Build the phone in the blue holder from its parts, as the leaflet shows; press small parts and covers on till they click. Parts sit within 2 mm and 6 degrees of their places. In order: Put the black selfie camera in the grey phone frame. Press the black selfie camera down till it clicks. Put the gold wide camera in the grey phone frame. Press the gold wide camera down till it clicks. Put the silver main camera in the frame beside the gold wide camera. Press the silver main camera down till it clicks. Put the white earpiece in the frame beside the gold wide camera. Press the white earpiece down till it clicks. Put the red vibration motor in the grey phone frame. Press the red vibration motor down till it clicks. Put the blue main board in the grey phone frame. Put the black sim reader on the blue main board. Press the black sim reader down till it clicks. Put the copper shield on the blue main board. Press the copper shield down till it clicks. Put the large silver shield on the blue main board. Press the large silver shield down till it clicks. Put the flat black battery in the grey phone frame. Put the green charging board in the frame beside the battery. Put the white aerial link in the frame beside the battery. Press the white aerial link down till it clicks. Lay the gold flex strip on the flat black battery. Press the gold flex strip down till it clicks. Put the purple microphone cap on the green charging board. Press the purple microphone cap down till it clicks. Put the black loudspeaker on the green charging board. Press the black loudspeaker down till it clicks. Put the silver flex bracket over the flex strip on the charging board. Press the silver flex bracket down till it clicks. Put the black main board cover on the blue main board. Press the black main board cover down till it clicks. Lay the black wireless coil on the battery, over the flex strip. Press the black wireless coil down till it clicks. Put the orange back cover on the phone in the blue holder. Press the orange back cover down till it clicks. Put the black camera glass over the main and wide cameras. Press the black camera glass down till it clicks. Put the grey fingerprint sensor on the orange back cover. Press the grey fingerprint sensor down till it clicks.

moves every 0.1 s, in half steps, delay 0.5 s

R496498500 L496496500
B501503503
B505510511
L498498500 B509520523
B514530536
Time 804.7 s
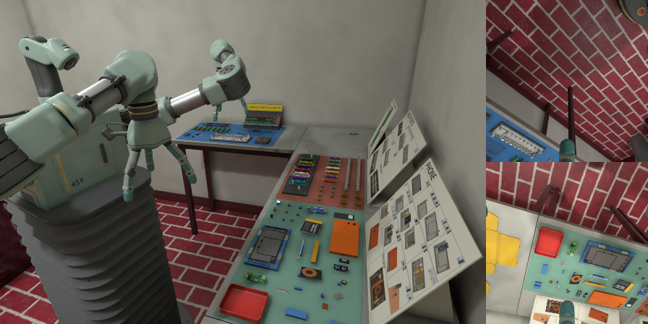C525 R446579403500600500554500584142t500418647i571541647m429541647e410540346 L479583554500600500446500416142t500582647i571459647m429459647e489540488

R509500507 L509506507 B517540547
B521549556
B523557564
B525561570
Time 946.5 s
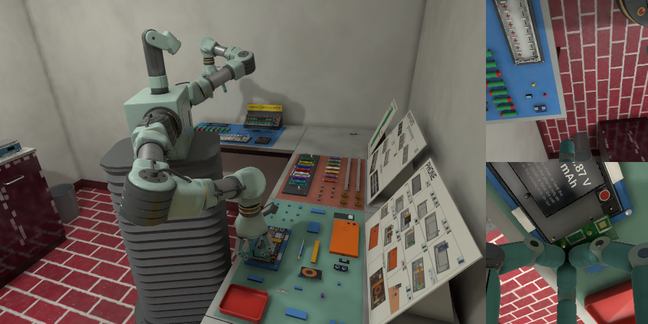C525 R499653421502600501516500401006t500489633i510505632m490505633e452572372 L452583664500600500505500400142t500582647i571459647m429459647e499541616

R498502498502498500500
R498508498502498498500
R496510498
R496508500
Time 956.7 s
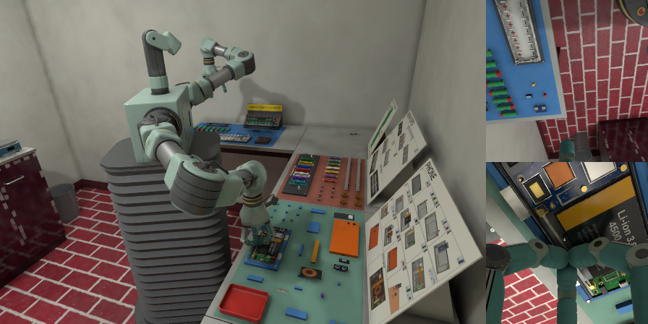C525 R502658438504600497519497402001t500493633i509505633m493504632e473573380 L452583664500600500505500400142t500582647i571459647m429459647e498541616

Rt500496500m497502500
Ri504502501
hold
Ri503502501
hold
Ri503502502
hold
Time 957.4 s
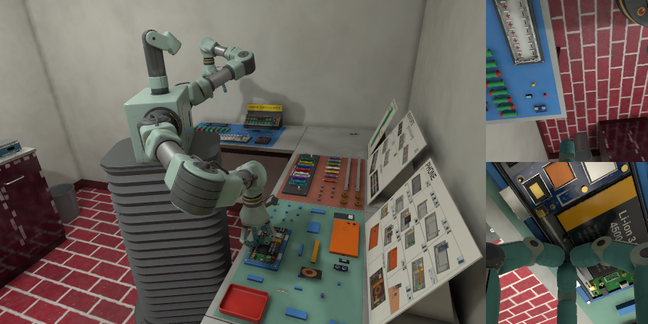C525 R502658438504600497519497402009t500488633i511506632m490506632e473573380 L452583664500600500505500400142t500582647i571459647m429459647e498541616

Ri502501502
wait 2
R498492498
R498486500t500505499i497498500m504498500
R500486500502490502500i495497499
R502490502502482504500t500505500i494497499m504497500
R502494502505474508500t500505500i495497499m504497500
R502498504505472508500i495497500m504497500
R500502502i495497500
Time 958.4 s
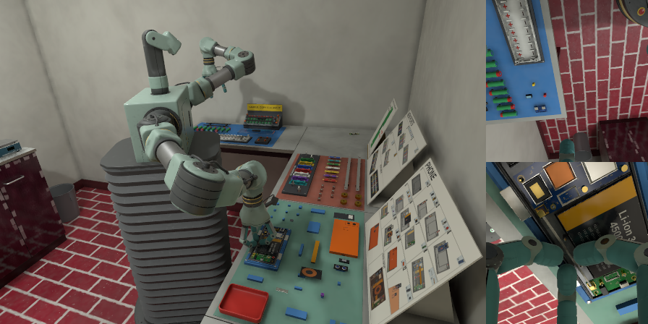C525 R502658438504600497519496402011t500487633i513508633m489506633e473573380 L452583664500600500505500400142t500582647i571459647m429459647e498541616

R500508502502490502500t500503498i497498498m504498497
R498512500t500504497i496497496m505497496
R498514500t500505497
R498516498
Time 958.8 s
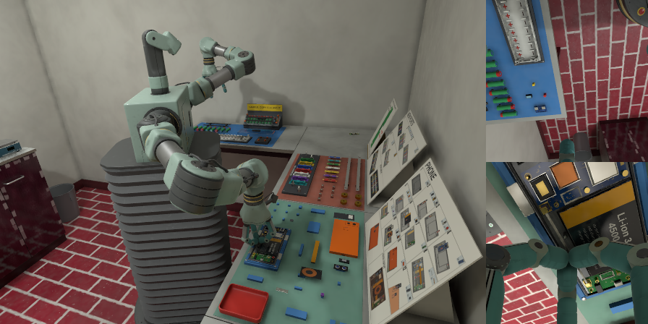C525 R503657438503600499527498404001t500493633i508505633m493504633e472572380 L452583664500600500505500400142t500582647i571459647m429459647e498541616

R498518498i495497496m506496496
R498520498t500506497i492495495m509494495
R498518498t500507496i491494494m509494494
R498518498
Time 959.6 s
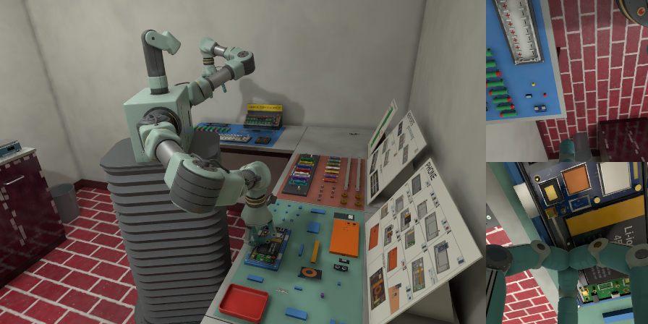C525 R503658439501600501536500407000t500495632i508505632m494505632e473573380 L451583664500600500505500400142t500582647i571459647m429459647e498541616

R496484498
R498474498
R498468500
R498466500
R498470500
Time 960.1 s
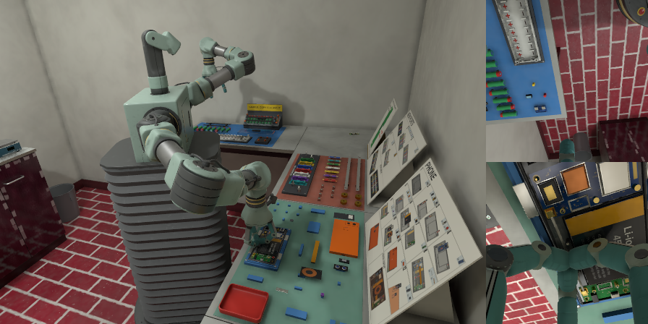C525 R503658438501600500536500407000t500495632i507505632m494504632e473573380 L452583664500600500505500400142t500582647i571459647m429459647e499541616

R498478500t500505497i493496495m507495495
R498488500t500502498i496498497m504497497
hold
Rm504498497
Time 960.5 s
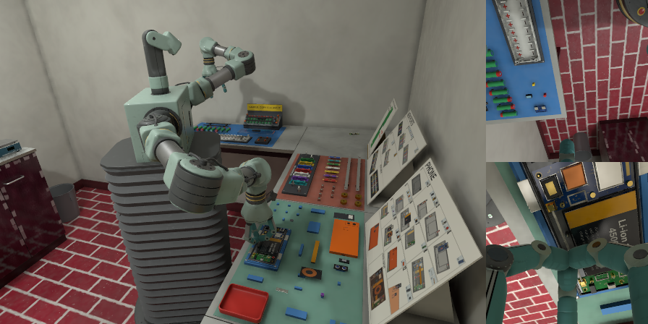C525 R503655438500600501536501407000t500495633i507504633m494504633e472572380 L452583664500600500505500400142t500582647i571459647m429459647e498541616

hold
R500498500t500502498
R512498495500502500500t500498499i500500498m500501498
R527498490500506500500t500489500i507504499m492505499e513490507
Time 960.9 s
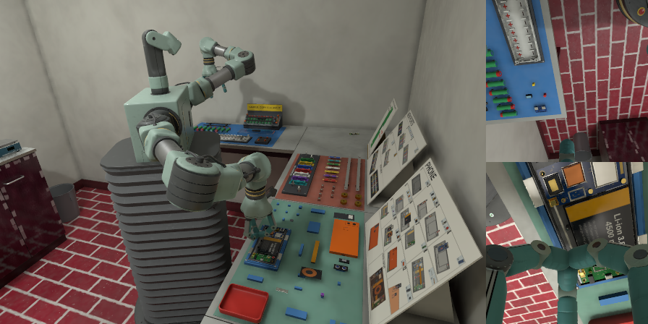C525 R503651438500600501536500407000t500494633i507505633m494504633e471570379 L452583664500600500505500400142t500582647i571459647m429459647e498541616

R553500482500510500500t500484502i511506500m488508500
R574500475500514500500t500487501m489507501
R596500469500516500500t500493500i507504501m493504501
R610500464500516500500t500498499m497501500
R618500462500516500500
R618500462500514500500
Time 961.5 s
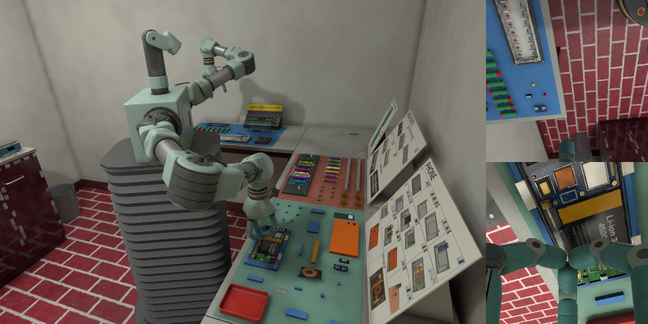C525 R505651437500600501534501406008t500488632i510506632m490507632e472570379 L452583664500600500505500400142t500582647i571459647m429459647e498541616

R608502464500514498500t500501500m500499500
R594506469500510498500i500499500
R563514480
R535520488
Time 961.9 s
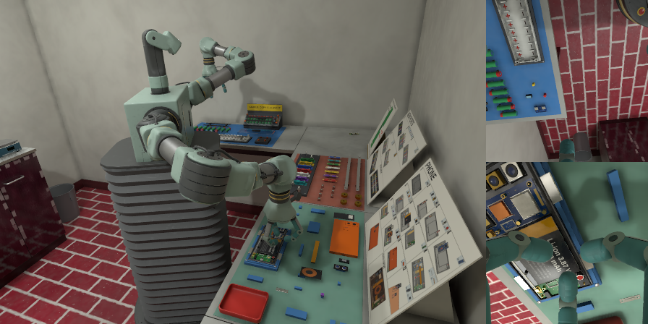C525 R522652432500600501525501403028t500478633i519511633m481512633e477569382 L452583664500600500505500400142t500582647i571459647m429459647e498541616

R512516495
R504508498
hold
hold
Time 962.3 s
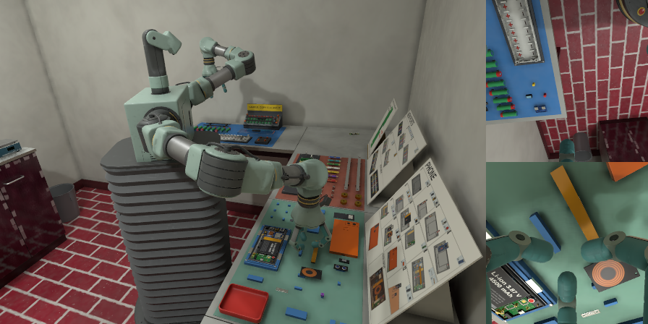C525 R540653426500600501518501402028t500478633i519511633m481511633e485569388 L452583664500600500505500400142t500582647i571459647m429459647e498541616

hold
R498506500500502500500
R498514500
R498520500
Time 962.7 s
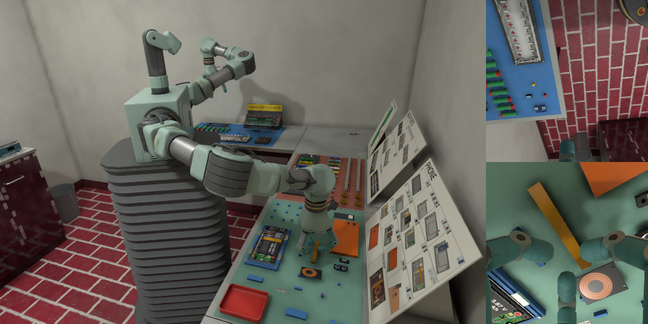C525 R544656425500600501518501402027t500479633i519510633m481511633e488571390 L452583664500600500505500400142t500582647i571459647m429459647e498541616

R498518500
R498514500
R498510500
hold
hold
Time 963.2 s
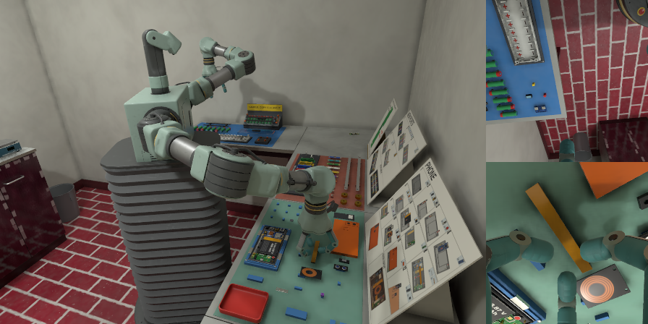C525 R543658425500600501517501401027t500479633i519510633m481511633e488571390 L452583664500600500505500400142t500582647i571459647m429459647e498541616

hold
Rt500504500i496498500m504498500
Rt500505500i495498500m505497500
R498498500i495498500
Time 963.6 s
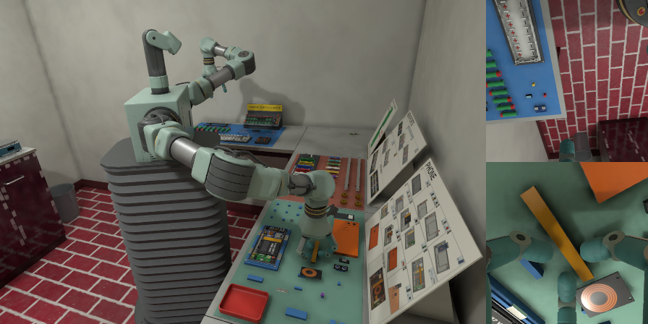C525 R544660425500600501517501401027t500479633i519510633m481511633e489573390 L452583664500600500505500400142t500582647i571459647m429459647e498541616

Rt500504500i495498500m504497500
Rt500500499i498499499m502499499
Rt500501499i498498498m502499498
Rt500501499i498498498m502499498
R498496500m502499499
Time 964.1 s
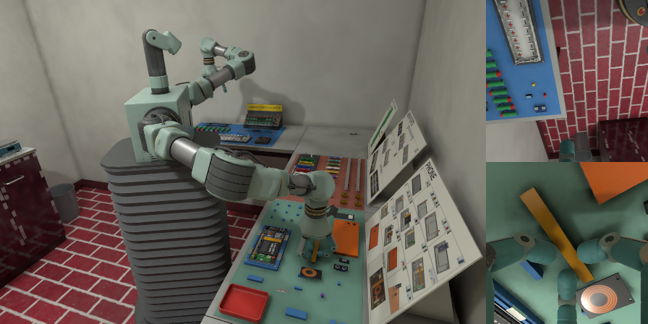C525 R544661425500600501517501401020t500482633i516509633m485509633e489573390 L452583664500600500505500400142t500582647i571459647m429459647e498541616

R498494500
R498492500
R498490500
R498490500
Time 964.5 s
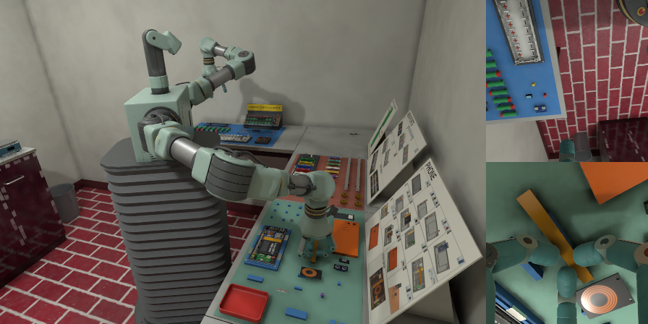C525 R544661425500600501517501401014t500484632i512507632m487507632e489573390 L452583664500600500505500400142t500582647i571459647m429459647e498541616

R498490500
hold
R498494498
hold
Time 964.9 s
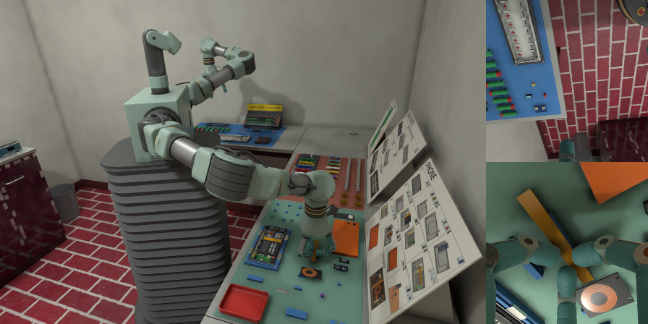C525 R544660425500600501517501401013t500485632i512507632m488507632e489573390 L452583664500600500505500400142t500582647i571459647m429459647e498541616

hold
hold
R496484500
R490470503
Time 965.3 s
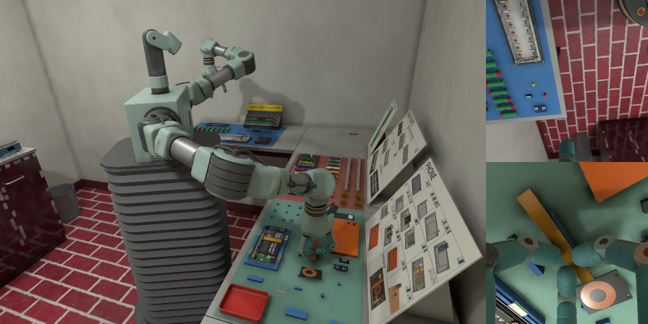C525 R544659425500600501517501401013t500485632i512507632m488507632e489572390 L452583664500600500505500400142t500582647i571459647m429459647e498541616

R468460506500500498500
R441462510
R407474517500502498500
R387486520500502498500e439492460
R375494523500502498500e437498460
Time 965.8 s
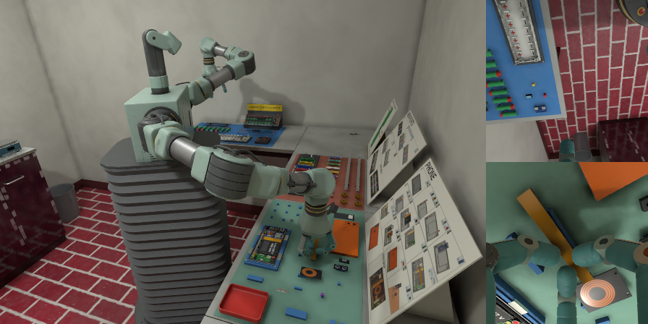C525 R544658425500600501517501401013t500485632i512507632m488507632e488572390 L452583664500600500505500400142t500582647i571459647m429459647e498541616

R375498523502502496500e435504462
R385500522
R399506519
R431516513
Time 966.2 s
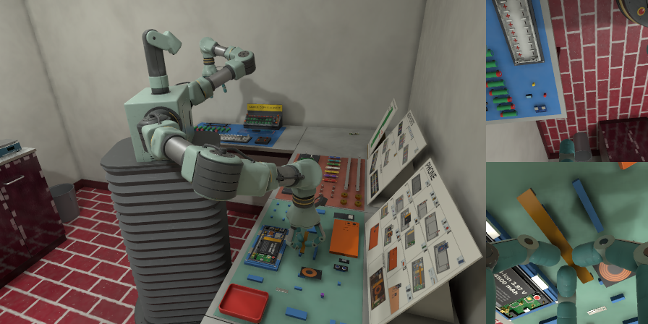C525 R533652427501600501516500401013t500485632i512507632m488507632e482569386 L452583664500600500505500400142t500582647i571459647m429459647e498541616

R461522509
R486518503500500500500
hold
R498502500
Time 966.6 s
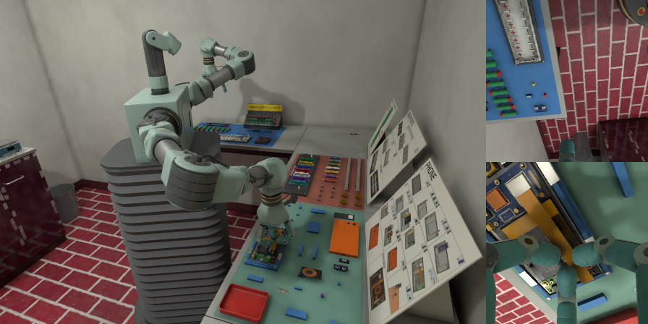C525 R513652431504600501515501401013t500485632i512507632m488507632e471570379 L452583664500600500505500400142t500582647i571459647m429459647e498541616

hold
hold
R498502500
R500506500
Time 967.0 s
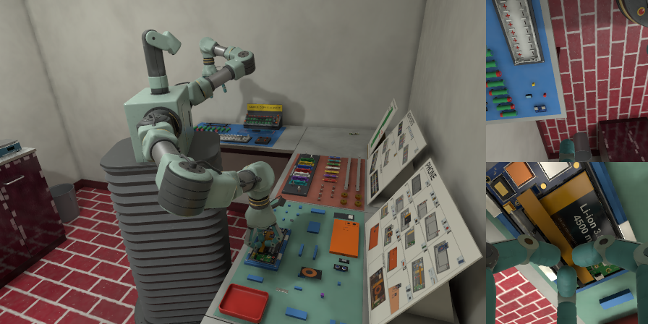C525 R506656433503600501515501401013t500485632i512507632m488507632e467572377 L452583664500600500505500400142t500582647i571459647m429459647e498541616

R500510498
hold
R498504498
hold
hold
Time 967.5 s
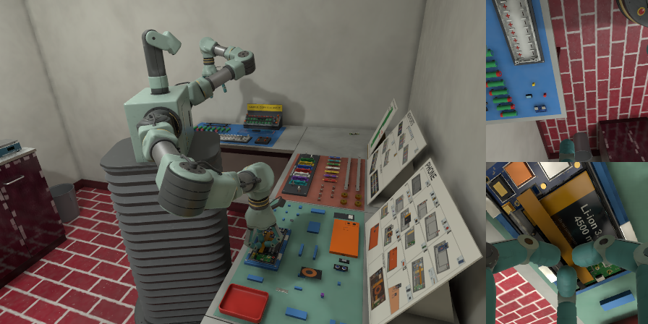C525 R506656433503600501515501401013t500485632i512507632m488507632e468572377 L452583664500600500505500400142t500582647i571459647m429459647e498541616

hold
R498498500498500498500
hold
R496500500
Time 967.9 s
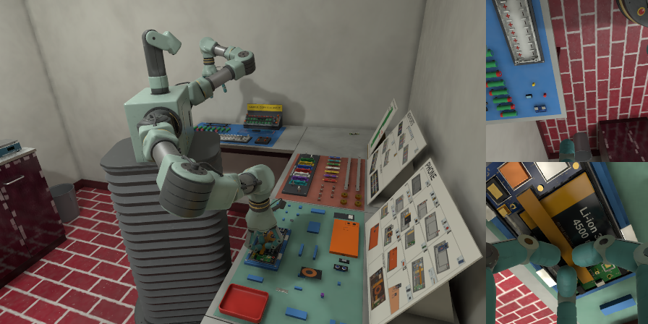C525 R506658432504600501515501401013t500485632i512507632m488507632e468572378 L452583664500600500505500400142t500582647i571459647m429459647e498541616

R498502500
hold
Rm501500500
Rt500499500i500501500m499501500
Rt500495501i504503501m495503501
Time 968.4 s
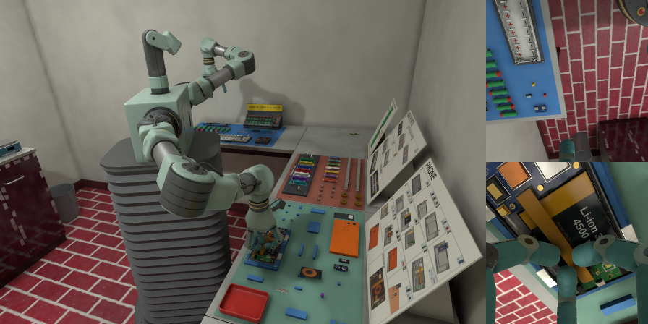C525 R506658432504600500515500401013t500485632i512507632m488507632e468573378 L452583664500600500505500400142t500582647i571459647m429459647e498541616

Rt500493501i506504501m493504501
Ri506504501m493504501
Rt500495501i504502500m494504501
Rm495503501
Rt500497501
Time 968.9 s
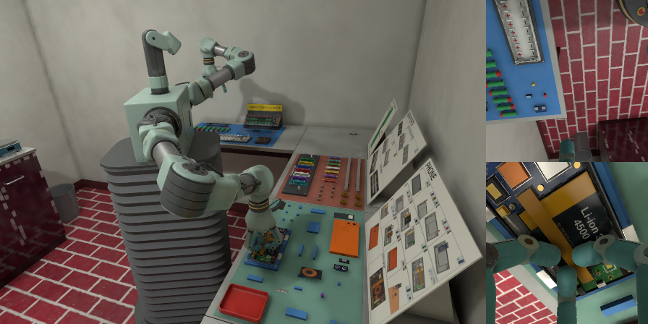C525 R506658432504600500515500401013t500485632i512507632m488507631e468573378 L452583664500600500505500400142t500582647i571459647m429459647e498541616

Rm497502502
Rm498501502
Rt500499501
Rm499501502
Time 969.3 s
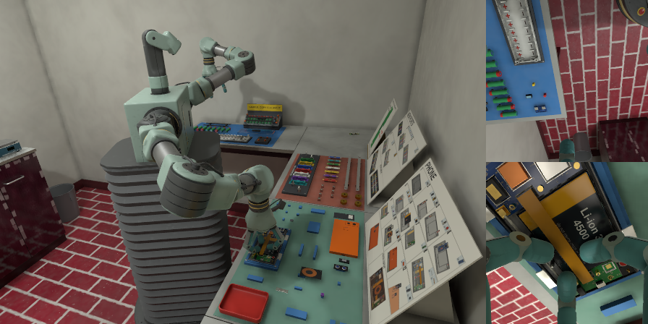C525 R506658433504600500515500401027t500478632i518511633m482511632e468573378 L452583664500600500505500400142t500582647i571459647m429459647e498541616

Rt500500501
Rm499500502
hold
R498492500t500501500
R498486500m500500501
R498486500
R498490500t500504499i496498500m505497499
R498494502t500505500m506497499
R500496504500500502500i496498500
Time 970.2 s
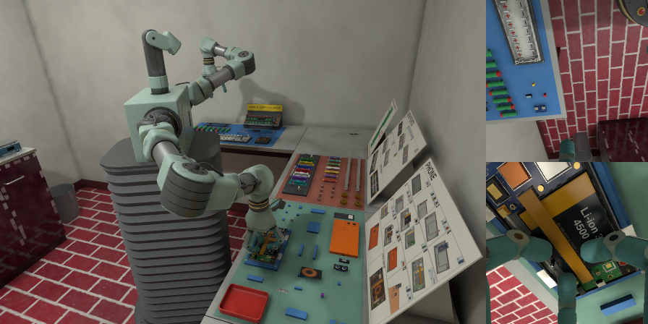C525 R506658433504600500515500401029t500477633i519511633m480512633e468573378 L452583664500600500505500400142t500582647i571459647m429459647e498541616

R502498506t500504500i496497500m505497500
R504498506t500504500i496497500m505497500
R502498506500500502500t500504500i496498500
R502498506t500504500i495498500m505497500
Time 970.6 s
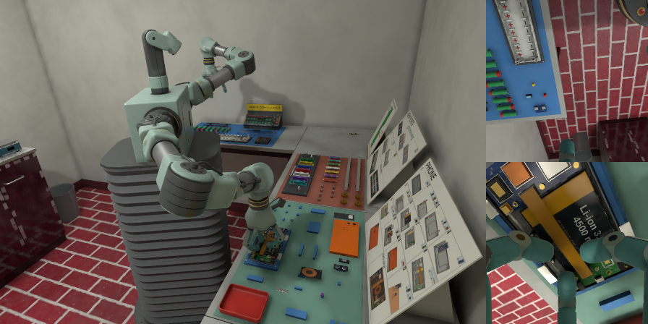C525 R506657433504600500515500401025t500480633i518510633m482510633e468572378 L452583664500600500505500400142t500582647i571459647m429459647e498541616

R502498506500500502500t500505500i495498500m505497500
R502498506500500502500t500505500i496497500m505497500
R502498506t500505500i496497500m505497500
R502498506500500502500t500505500i495497500
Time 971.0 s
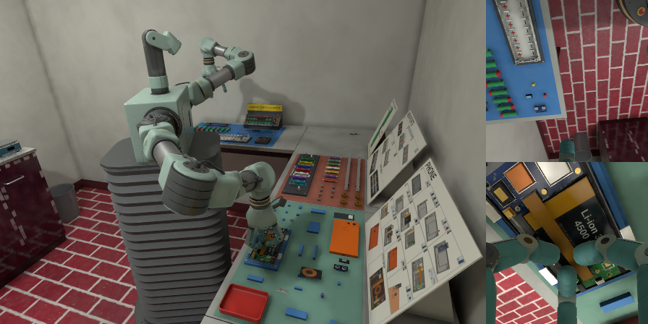C525 R507656433503600500515500401013t500485633i513507633m488507633e469572378 L452583664500600500505500400142t500582647i571459647m429459647e498541616

R502498506500500502500t500501499i498499499m502499498
R502498506t500503498i495498497m505497496
R500502504500500502500t500504497m506497496
R498506502t500504498
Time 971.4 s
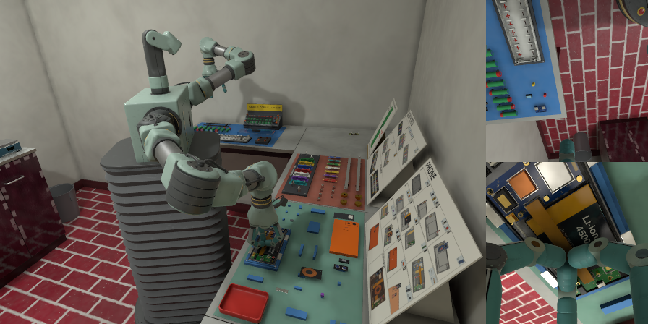C525 R508656434502600500515500401002t500491633i508504633m493504633e471572379 L452583664500600500505500400142t500582647i571459647m429459647e498541616

R498512500
R498514500
R498514500
R498518500
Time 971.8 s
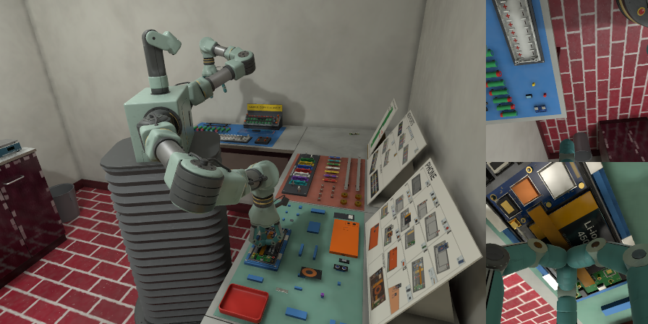C525 R508656435501600500515500401000t500492633i507504634m494503634e472572380 L452583664500600500505500400142t500582647i571459647m429459647e498541616

R498520500i495497497
R498520498t500505498i493496496m508496496
Rt500506497i491495494m510494494
R498516498
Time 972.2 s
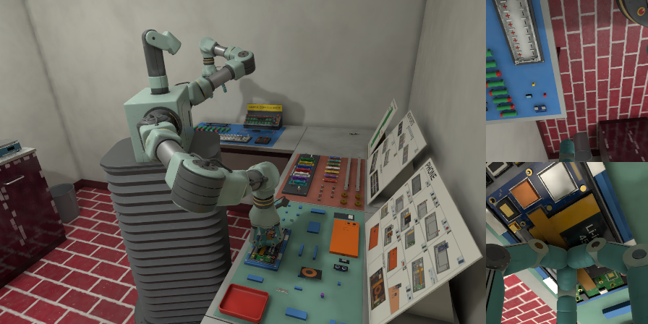C525 R508658436500600500515500401000t500493633i507504633m494503633e473572380 L452583664500600500505500400142t500582647i571459647m429459647e498541616

R498510498
R498500498
R498492498
R498484498
R498476500i491495494
R496468500
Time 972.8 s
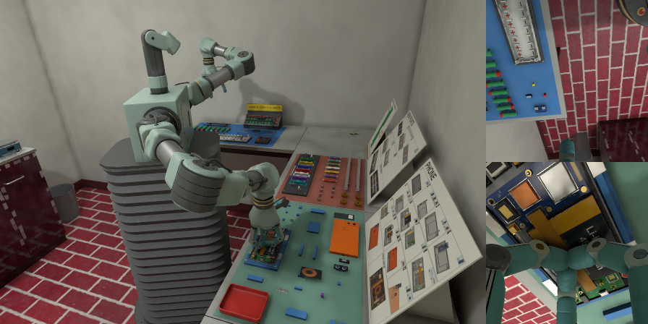C525 R508658436501600500515500401000t500494632i507504632m494503632e474573380 L452583664500600500505500400142t500582647i571459647m429459647e499541616

R496466500t500506496
R498468500
R498478500
Rt500504497i494496495m507496495
